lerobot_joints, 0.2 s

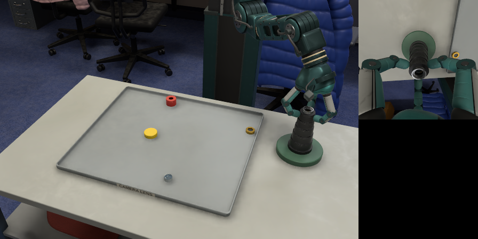R joints -39 27 86 10 -75 166, 463 338 130, 0 0 -100, -59 -81 0, 41, tips 0 -29 136, 26 15 136, -24 14 136. Torso joints 822. Base. Camera 1368 308 755, -75 -28 -60, -34 94 -1
{"j1.pos": -39.3, "j2.pos": 27.4, "j3.pos": 85.9, "j4.pos": 9.9, "j5.pos": -74.6, "j6.pos": 166.1, "grip.pos": 28, "thumb_x.pos": 0.0, "thumb_y.pos": -29.0, "thumb_z.pos": 136.1, "index_x.pos": 25.6, "index_y.pos": 14.8, "index_z.pos": 136.4, "middle_x.pos": -24.3, "middle_y.pos": 14.1, "middle_z.pos": 135.5, "t1.pos": 821.7, "forward.pos": 0.0, "left.pos": 0.0, "turn_left.pos": 0.0}

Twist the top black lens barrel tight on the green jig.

{"j1.pos": -39.4, "j2.pos": 27.4, "j3.pos": 85.9, "j4.pos": 9.8, "j5.pos": -74.5, "j6.pos": 166.2, "grip.pos": 32, "thumb_x.pos": 0.0, "thumb_y.pos": -32.1, "thumb_z.pos": 136.6, "index_x.pos": 29.0, "index_y.pos": 16.4, "index_z.pos": 135.7, "middle_x.pos": -27.0, "middle_y.pos": 15.3, "middle_z.pos": 135.9, "t1.pos": 821.7, "forward.pos": 0.0, "left.pos": 0.0, "turn_left.pos": 0.0}
